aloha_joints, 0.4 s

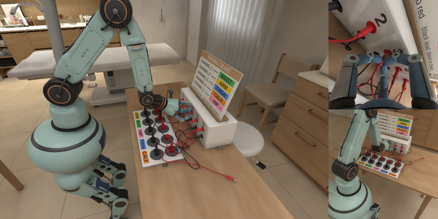R joints 7 31 136 -8 -52 63, 511 -39 86, 83 0 -55, 27 -88 40, 8, tips 0 -11 133, 9 5 129, -11 8 133. Torso joints 272. Base. Camera 232 -704 612, 18 80 -57, 97 -24 -2
[0.117, 0.532, 2.381, -0.139, -0.900, 1.103, 0.05, 0.000, -0.011, 0.133, 0.009, 0.005, 0.129, -0.011, 0.008, 0.133, 0.272, 0.000, 0.000, 0.000]

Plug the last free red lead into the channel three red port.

[0.119, 0.543, 2.378, -0.145, -0.948, 1.081, 0.00, 0.000, -0.006, 0.130, 0.008, 0.005, 0.129, -0.005, 0.003, 0.128, 0.272, 0.000, 0.000, 0.000]
